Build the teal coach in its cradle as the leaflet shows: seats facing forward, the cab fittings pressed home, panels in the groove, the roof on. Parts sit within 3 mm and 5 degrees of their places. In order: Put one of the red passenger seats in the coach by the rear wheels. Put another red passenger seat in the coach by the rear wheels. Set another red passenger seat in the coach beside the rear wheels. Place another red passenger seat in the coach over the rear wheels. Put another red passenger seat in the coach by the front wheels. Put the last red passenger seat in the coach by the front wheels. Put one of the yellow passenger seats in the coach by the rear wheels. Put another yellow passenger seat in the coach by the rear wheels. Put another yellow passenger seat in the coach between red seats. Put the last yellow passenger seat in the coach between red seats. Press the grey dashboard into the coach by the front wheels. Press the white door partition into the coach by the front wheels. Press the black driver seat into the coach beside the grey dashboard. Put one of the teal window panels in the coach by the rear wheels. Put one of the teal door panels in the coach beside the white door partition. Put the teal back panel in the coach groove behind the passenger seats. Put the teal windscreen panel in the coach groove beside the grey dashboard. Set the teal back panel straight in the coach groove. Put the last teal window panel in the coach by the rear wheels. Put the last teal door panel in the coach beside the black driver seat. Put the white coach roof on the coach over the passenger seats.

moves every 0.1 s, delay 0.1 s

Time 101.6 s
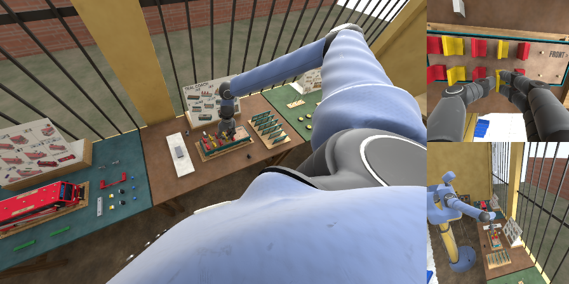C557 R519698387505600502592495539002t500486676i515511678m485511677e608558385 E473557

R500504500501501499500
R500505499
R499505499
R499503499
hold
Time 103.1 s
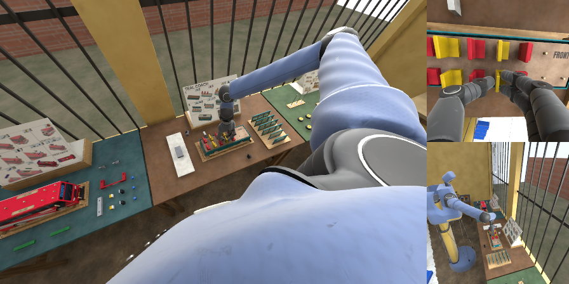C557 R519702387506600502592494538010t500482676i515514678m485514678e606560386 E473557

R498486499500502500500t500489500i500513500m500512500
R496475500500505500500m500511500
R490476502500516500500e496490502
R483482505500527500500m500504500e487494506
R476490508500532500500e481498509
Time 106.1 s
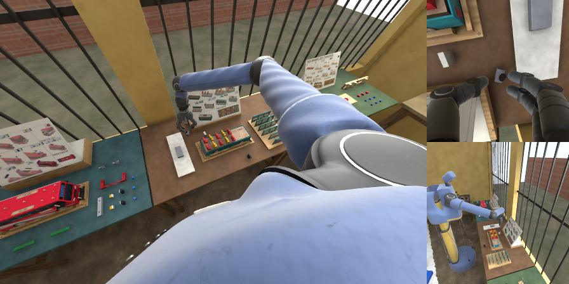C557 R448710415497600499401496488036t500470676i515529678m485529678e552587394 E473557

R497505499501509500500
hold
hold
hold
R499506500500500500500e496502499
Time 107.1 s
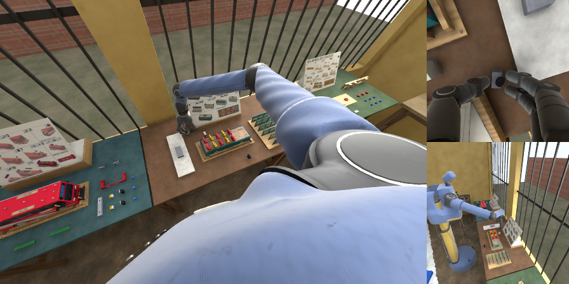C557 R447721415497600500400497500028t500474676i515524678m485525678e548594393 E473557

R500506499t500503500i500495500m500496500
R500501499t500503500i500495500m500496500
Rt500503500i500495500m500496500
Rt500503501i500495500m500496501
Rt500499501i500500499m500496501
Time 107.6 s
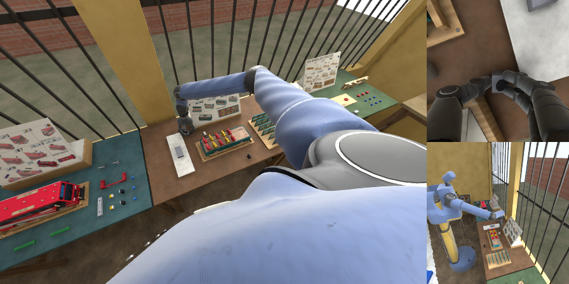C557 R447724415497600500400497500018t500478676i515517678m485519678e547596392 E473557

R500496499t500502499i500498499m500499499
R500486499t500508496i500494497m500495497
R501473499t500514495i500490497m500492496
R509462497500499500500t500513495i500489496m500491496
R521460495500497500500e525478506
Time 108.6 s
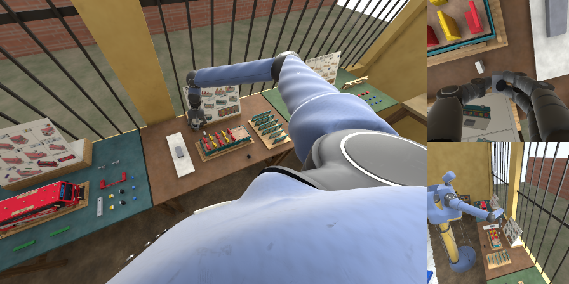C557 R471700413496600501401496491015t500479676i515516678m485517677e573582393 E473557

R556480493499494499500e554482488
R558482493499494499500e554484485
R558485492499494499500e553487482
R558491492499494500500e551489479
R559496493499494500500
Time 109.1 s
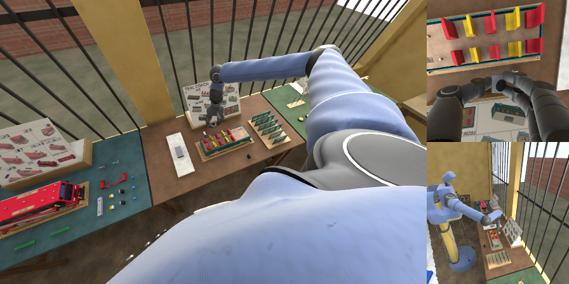C557 R499691410496600500402496481015t500479676i515516678m485518677e602574386 E473557

R559499493500495499500
R558500492500495499500
R558503492499494500500
R557507493499494500500
R555513493500495500500e537492471
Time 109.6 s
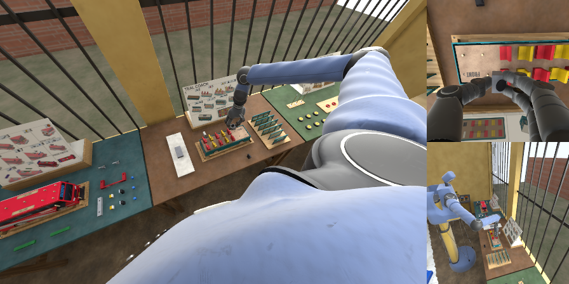C557 R535692406496600499405496469015t500479676i515516678m485518677e630569370 E473557

R550518493500495500500
R537519495500496499500
R523516496500497499500
R510508498
hold
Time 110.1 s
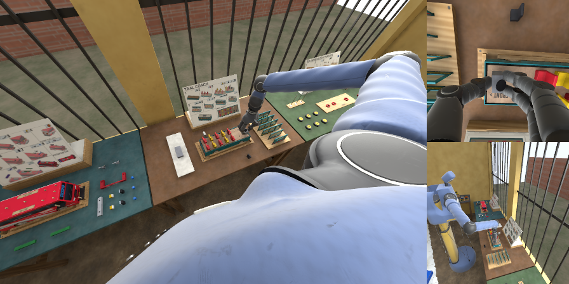C557 R556702404497600498408496461015t500479676i515516678m485518677e643567359 E473557

hold
hold
R500499498500502500500
R499500499500504500500
R499500499500503500500
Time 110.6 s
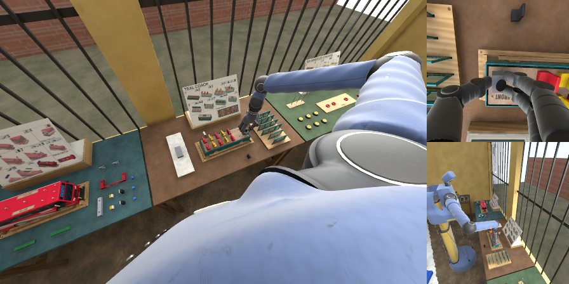C557 R556702403497600498407496463015t500479676i515516678m485518677e643567358 E473557

R499501499
R499504499
R499505498
R500503498
hold
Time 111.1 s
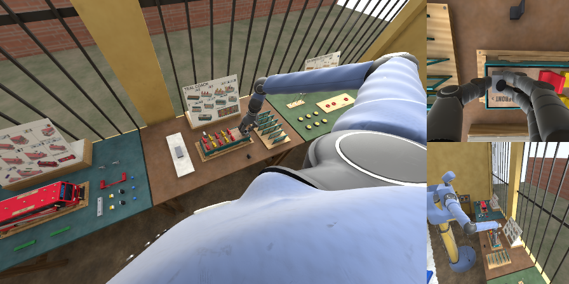C557 R556705403497600498406496465015t500479676i515516678m485518677e643568359 E473557

hold
hold
R499500499
R499502499
R499503499
R499503498
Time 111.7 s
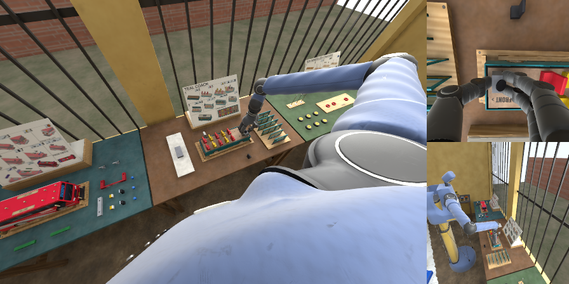C557 R556706404497600498406496465015t500479676i515516678m485518677e642569359 E473557

hold
hold
R501499499
R500497499
R500496498
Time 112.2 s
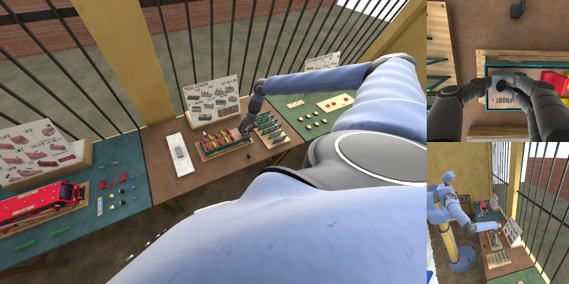C557 R556706404497600498406496465015t500480676i515516677m485518677e642569359 E473557

R499495498
hold
hold
hold
R500497499
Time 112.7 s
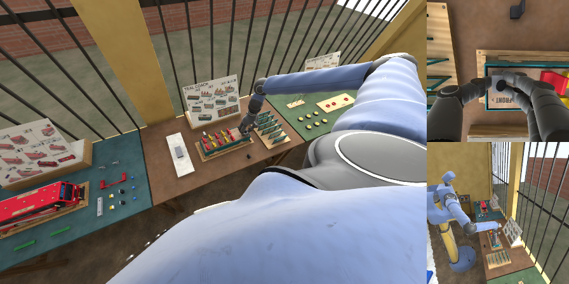C557 R556705403497600498406496465015t500480676i515516678m485518677e642569359 E473557

Rt500510497i500492498m500493498
R500499499t500503499i500497499m500497499
R499501498t500499500i500501500m500501500
R499500498t500498500i500502500m500502500
Rt500497500i500503500m500503500
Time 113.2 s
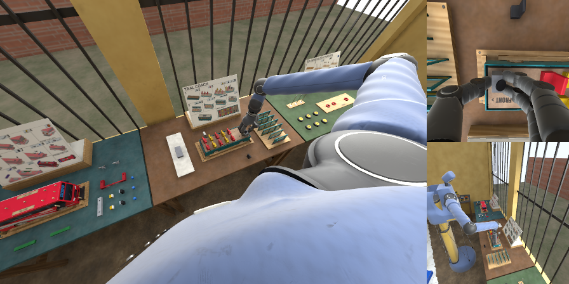C557 R556706403497600498406496465017t500478676i515517678m485518678e642569359 E473557

Rt500496500i500504500m500504500
Rt500493500i500509500m500508500
Rt500495500i500509500
hold
R500496499t500504500i500498500m500497500
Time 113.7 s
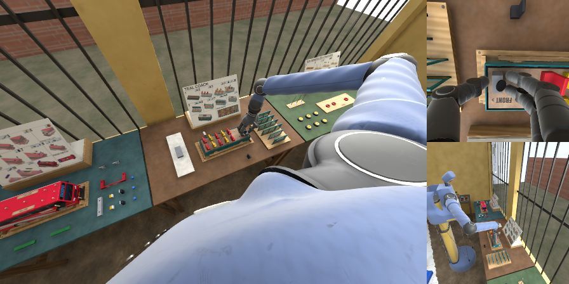C557 R556706403497600498406496465032t500471676i515526678m485526678e642569359 E473557

R500484499t500503500m500497500
R499471499i500497500
R497461498t500503499i500497499m500498499
R491457500t500508498i500494498m500494498e501486501
R473467501500499499500t500501500i500499500m500499500
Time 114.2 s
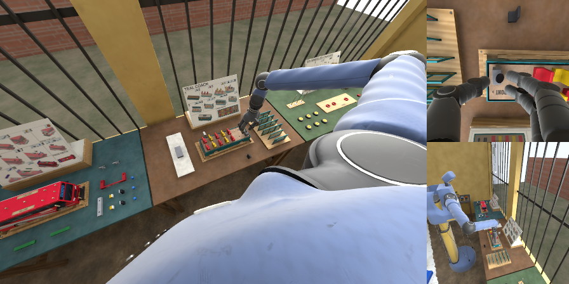C557 R556695404496600499406496465027t500474676i515524678m485524678e645565357 E473557

R453479504t500504499i500496499m500496499
R442490506499498500500t500497501i500503501m500502501
R438495507t500497501m500502501
R439498505500499500500i500503501
R439498505501499500500e450508532
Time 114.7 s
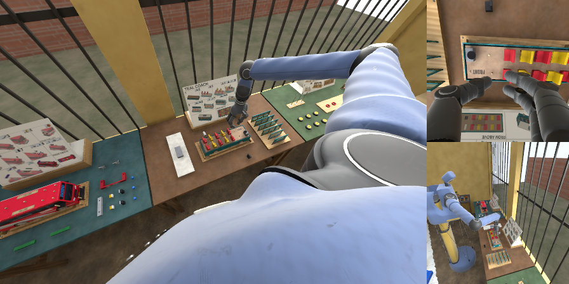C557 R532685406496600498407496463023t500476676i515522677m485522677e630566371 E473557

R439498505501498500500e449506530
R439498505e448507527
R439500505500499500500e447509524
R441506505500498500500e446500523
R451521504e451502518
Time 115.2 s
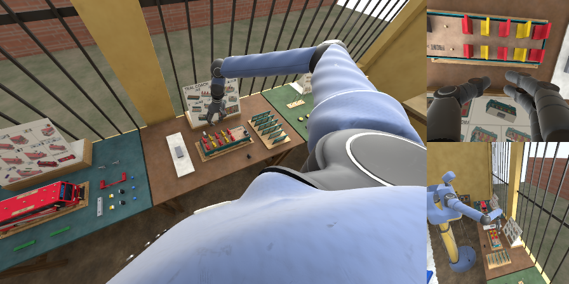C557 R498685410497600498408496461026t500475676i515523678m485523678e601570387 E473557

R462535503501499501500e462515510
R478543501501499501500
R491544500501499501500
R498537499
R500529498
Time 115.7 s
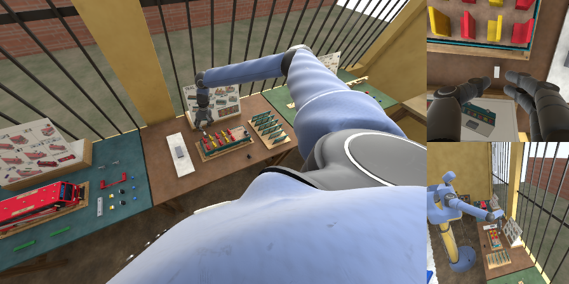C557 R481705412497600498409496459026t500475676i515523678m485523678e581578392 E473557

R501515499
hold
hold
hold
hold
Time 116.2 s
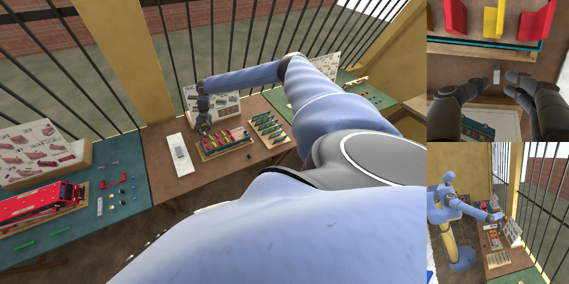C557 R480713412496600498409496458026t500475676i515523678m485523678e580583392 E473557

hold
R500507499t500504500i500496500m500496500
R500515498500499500500
R500518498t500504500i500496500m500496500e495508499
R500516498t500504500i500496500m500496500
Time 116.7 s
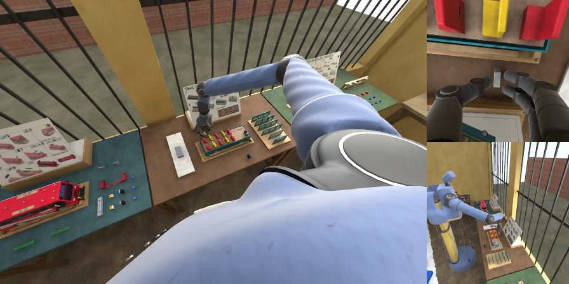C557 R481718412496600498409496458019t500478676i515520678m485520678e579585391 E473557

R499508499t500504500i500496500m500496500
R500501499t500504500i500496500m500496500
Rt500504500i500495500m500496500
R500496498t500501500i500499500m500499500
R500486498t500505498i500496498m500496498
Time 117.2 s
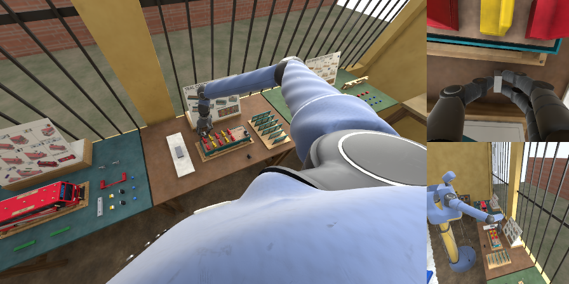C557 R481721412496600498409496458011t500482677i515516678m485516678e578586391 E473557

R501474499t500511495i500492496m500492496
R509464499t500514494i500490496m500490496
R518459498500501500500
R530458498m500490497e532475496
R539461497i500490496
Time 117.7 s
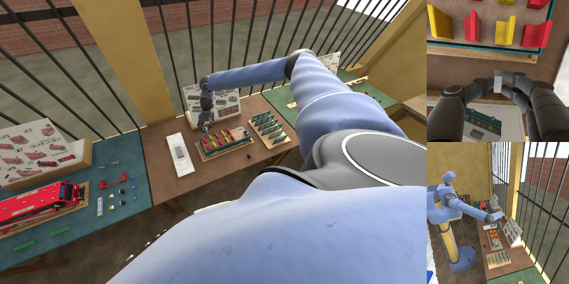C557 R485707412496600499409496458009t500484676i515515677m485515677e586579391 E473557

R544465498499501500500
R547469498
R550479498499501499500
R553487498
R554494497500501499500e543489477
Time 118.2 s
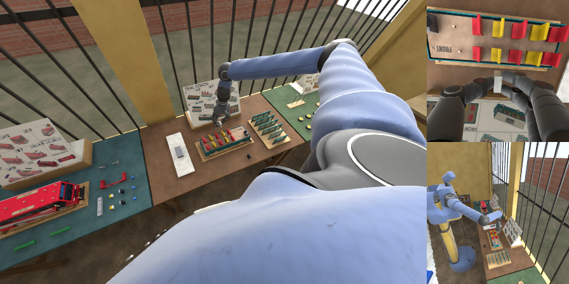C557 R512689411496600499408495460009t500483676i515515677m485515678e610568383 E473557

R553499497500501500500
R545510498
R534520498
R519523499500501499500
R506521499
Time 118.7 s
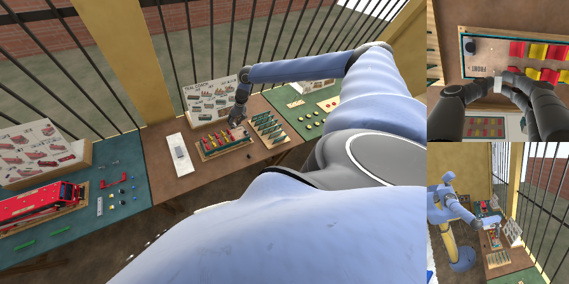C557 R536695411495600499408495461009t500483676i515515677m485515678e629565371 E473557

R500512499
hold
R500498498
hold
R500499498
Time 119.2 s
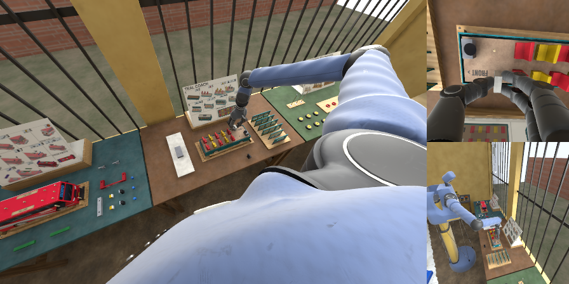C557 R537700411496600499408496462009t500483676i515515677m485515678e629568371 E473557

R499501498500500501500
R499504498
R499506498500500501500
R499505499
R500502499
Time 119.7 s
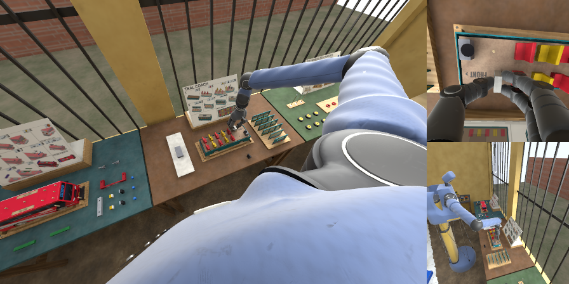C557 R537702411495600498408494462009t500483676i515515677m485515678e629569370 E473557

R500500498
hold
hold
R499500499
R499503499
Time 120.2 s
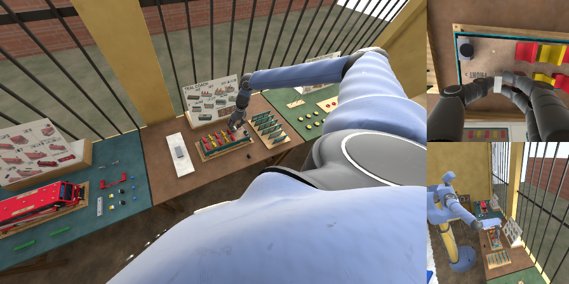C557 R537703411495600499408494462009t500483676i515515677m485515678e629569370 E473557

R500504498
R500504498
hold
hold
R500501499
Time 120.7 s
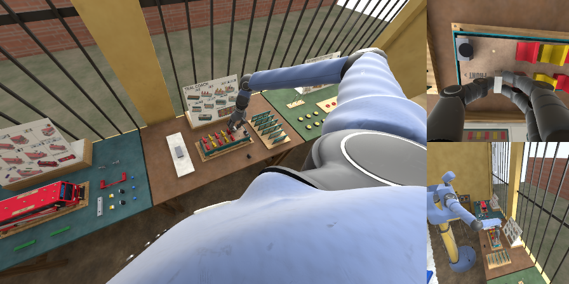C557 R537704411494600499408494461008t500484676i515515677m485515678e629570371 E473557

R500498498
R499497498
R499496498
hold
hold
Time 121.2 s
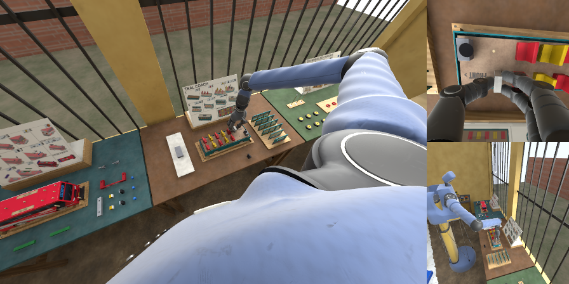C557 R537704411494600498408494462009t500484676i515515677m485515678e629570370 E473557

R500498498t500510496i500493498m500492497
R500500499t500503499i500498499m500497499
Rt500499500i500501500m500501500
Rt500498500i500502500m500502500
Rt500497500i500503500m500503500
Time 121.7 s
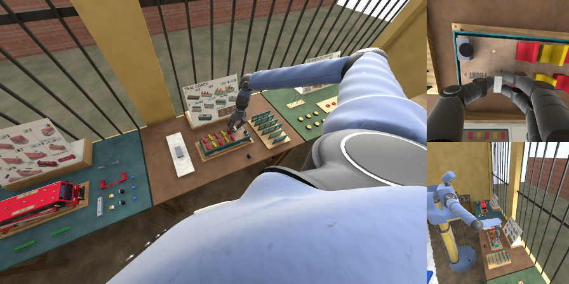C557 R537704411494600499408494461011t500482676i515516678m485516678e629570371 E473557

Rt500496500i500504500m500504500
Rm500504500
Rm500504500
Rt500499500i500502500
Rt500499500
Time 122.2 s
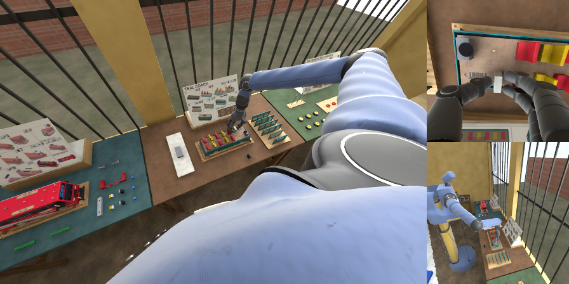C557 R537704411495600498408494462020t500478676i515520678m485521678e629570370 E473557

R499496498i500501500m500499500e501497500
R499484498t500503499i500497499m500497499e503492499
R501472495t500501500i500498500m500498500e509489495
R509471480500499500500t500503499i500498499m500497499e518487488
R517478463t500499501i500502501m500501501
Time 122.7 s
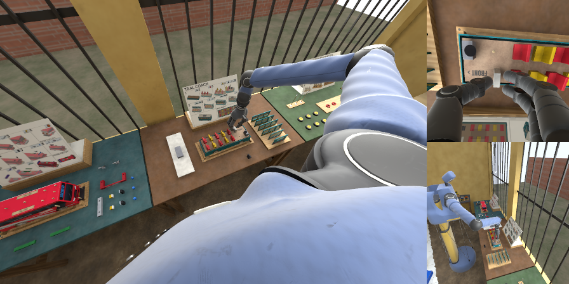C557 R538697409494600499408494461018t500479676i515520677m485520678e631567369 E473557

R522489452500499500500t500503499i500498499m500498499
R524501446499498500500t500506498i500495499m500495498
R524514447499498500500t500499501i500500501m500500501
R523524449499498499500m500502501
R522529451
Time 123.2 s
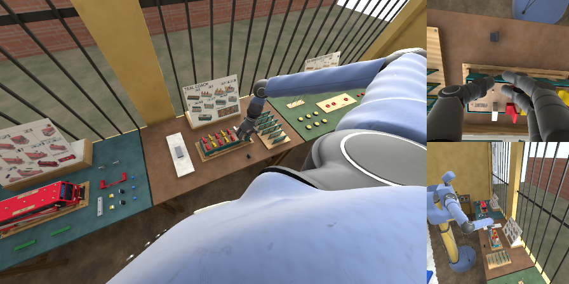C557 R549696386495600499409495459012t500482675i515517677m485517677e646564357 E473557

R521529454499498500500
R516525464e512500487
R509519478
R504510489
R501502496
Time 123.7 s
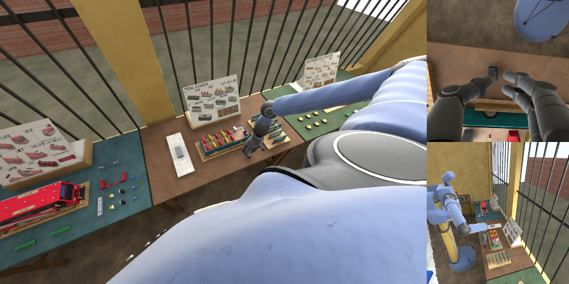C557 R558711365495600498410495457018t500479677i515520678m485520678e652566350 E473557

hold
hold
R500507500500499500500t500506500i500494500m500495500
R500515500
R499517500t500506500i500494500m500495500
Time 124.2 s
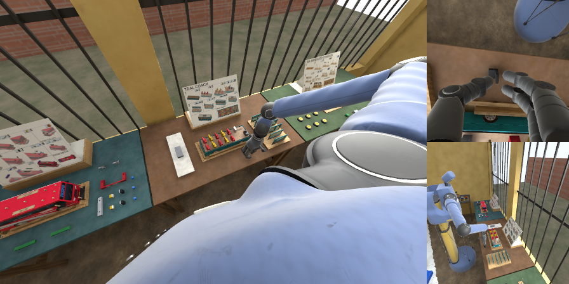C557 R559713364495600497410495456016t500480677i515519678m485519678e652567350 E473557

R500515499t500506500i500494500m500495500
R500508498t500506500i500494500m500495500
Rt500501500i500494500m500499500
Rt500505497i500496498m500496498
R499497500t500511494i500492495m500492496
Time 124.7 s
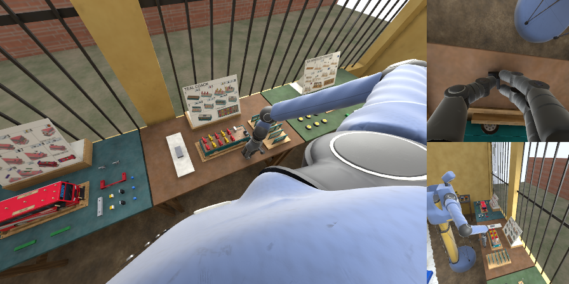C557 R559720364495600497410494456004t500486678i515511679m485513679e650570351 E473557

R498488502t500516492i500490494m500489495
R496477506t500515493
R491470516500501500500t500514494
R486466526500502500500
R483465532500502500500
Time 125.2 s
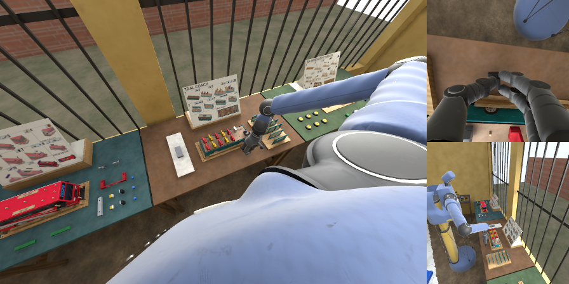C557 R556709370495600498410494457001t500488676i515511678m485512677e650567351 E473557

R482466536500502500500e489492513
R481468537500502499500e487493516
R480471538500502499500e484494518
R481483536500502499500
R483496531
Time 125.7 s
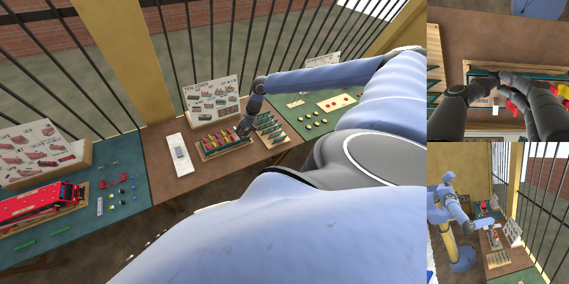C557 R547694388494600498409494460001t500488676i515511678m485512677e644563358 E473557

R490509518501501500500
R496516506
R500511499
R500502498
hold
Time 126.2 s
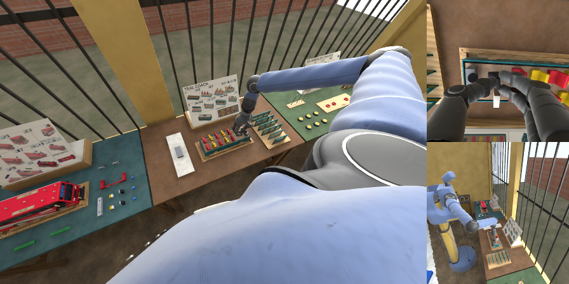C557 R543698398495600498408494461001t500488676i515511678m485512677e638566363 E473557

hold
R499500499500504501500
R500501498500508502500
R500502498500506501500
R500502498
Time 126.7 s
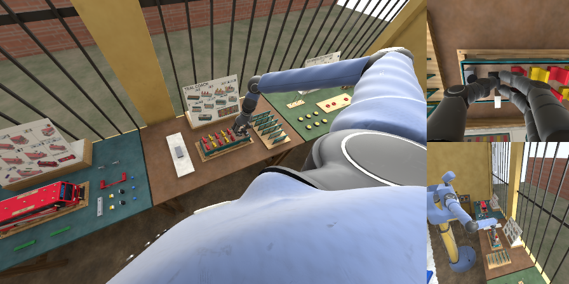C557 R543699398493600499405493468001t500488676i515511678m485512677e639566363 E473557

R500504498
R499505499
R499503499
hold
hold
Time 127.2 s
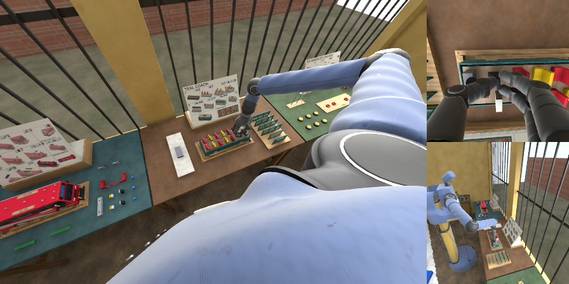C557 R543701398493600499405493469001t500488676i515511678m485512677e639567363 E473557

hold
hold
R499500499
R499503499
R500504499
R500503498
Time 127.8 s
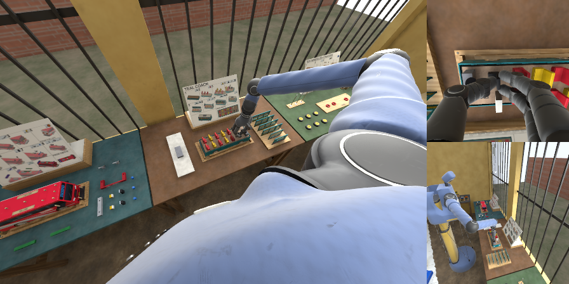C557 R543702398493600499405493469001t500488676i515511678m485512677e638567363 E473557

R500502498
hold
R500499498
R500497498
R500495498
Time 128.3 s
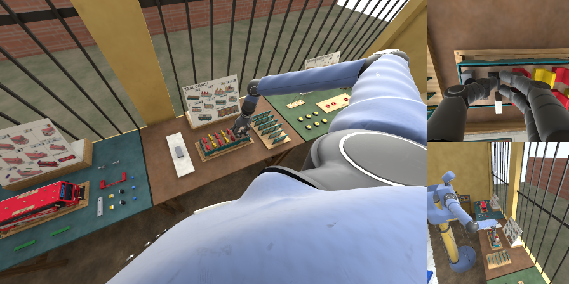C557 R543703398493600499405493469001t500488676i515511678m485512677e638568363 E473557

R499494498
hold
hold
hold
hold
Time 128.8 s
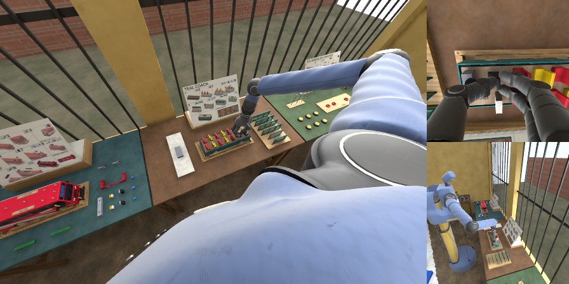C557 R543702397493600499405493469001t500488676i515511678m485512677e639567363 E473557

R500499499t500510496i500492497m500492497
R500501499t500503499i500497499m500497499
Rt500499500i500501500m500501500
Rt500498500i500502500m500502500
Rt500497500i500503500m500503500
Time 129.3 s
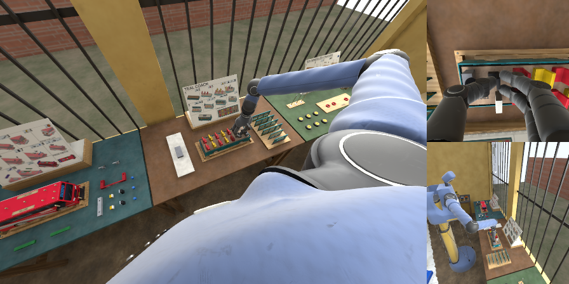C557 R543702398493600499405493469004t500486677i515512678m485514678e638568363 E473557

Rt500496500i500504500m500504500
Rt500495500i500505500m500504500
Rm500502500
Rm500501500
hold
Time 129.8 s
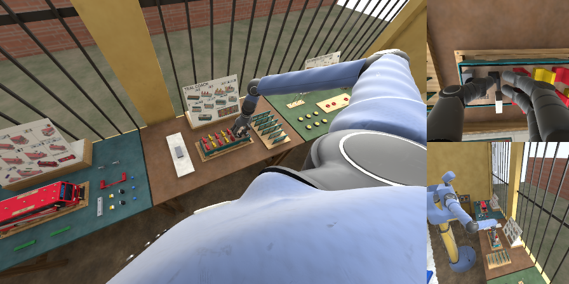C557 R543702398493600499405493469015t500481677i515518678m485518678e639568363 E473557

R500495498
R500483498
R499473499
R499471499e505489497
R499476499e504490498
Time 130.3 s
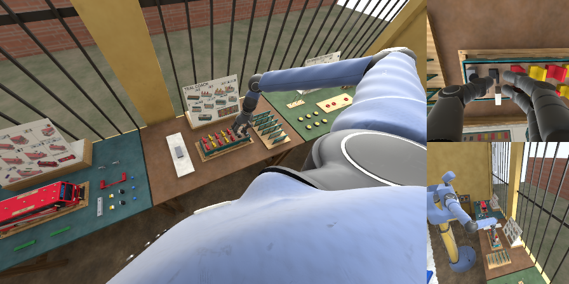C557 R543695397493600499405493469015t500480677i515518678m485518678e640566362 E473557

R499486499
hold
hold
hold
R500498499 B500500498
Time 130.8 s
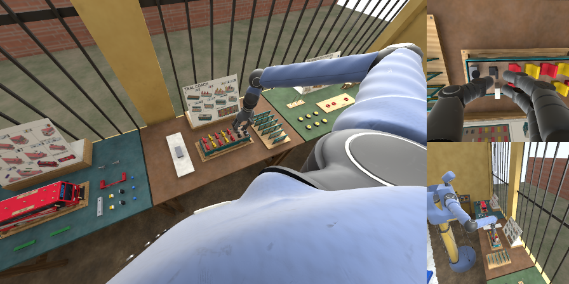C557 R543690397493600499405493469015t500480677i515518678m485518678e641563361 E473557

B501497488
B502493473
B502489458
B503485446
R501499498 B503483438
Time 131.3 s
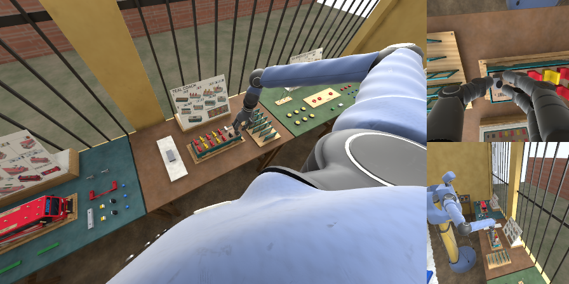C557 R544690398493600499405493469015t500480677i515518678m485518678e639563363 E473557

B503483434
B503484438
B503486446
B502489458
B501493473
